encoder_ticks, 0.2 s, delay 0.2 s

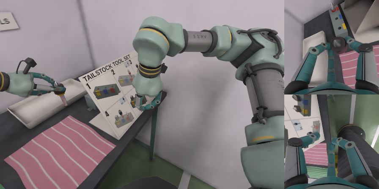R joints 114 43 -89 123 -114 115 42, 417 -177 180, 17 -1 -99, -99 0 -17, 24, tips 0 -43 146, 7 4 147, -8 4 147. L joints 107 45 -103 91 -82 40 -105, 657 132 197, 53 -62 -59, -74 -67 4, 27, tips 0 47 150, 9 -4 148, -6 -5 147. Torso joints 299. Base. Camera 107 -33 488, 74 -31 -60, -39 -92 0
3344,2540,1035,3449,755,3351,2529,24,0,-43,146,7,4,147,-8,4,147,3264,2556,875,3086,1110,2507,850,27,0,47,150,9,-4,148,-6,-5,147,299,0,0,2048

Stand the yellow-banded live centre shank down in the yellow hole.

3344,2540,1035,3449,755,3351,2529,23,0,-43,147,7,4,146,-7,4,147,3222,2457,935,2952,1188,2567,702,12,0,33,148,8,5,145,-3,4,143,299,0,0,2048
